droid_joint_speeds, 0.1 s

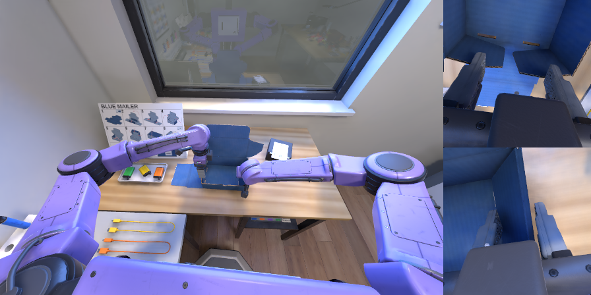R joints 90 30 63 110 -112 -75 116, 507 -75 50, 50 1 -86, 3 -100 1, 42. L joints 76 37 92 97 -66 -105 5, 490 126 89, -5 0 -100, -100 -3 5, 73. Torso joints 773. Base. Head 5 50. Camera 123 7 685, 64 6 -76, 9 -100 0

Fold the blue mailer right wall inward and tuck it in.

[0.00, 0.00, 0.00, -0.01, 0.00, 0.01, -0.01, 0.56, -0.01, 0.00, 0.00, 0.00, -0.09, 0.05, -0.02, 0.21, -0.001, 0.000, 0.000, 0.00, 0.00, 0.00]
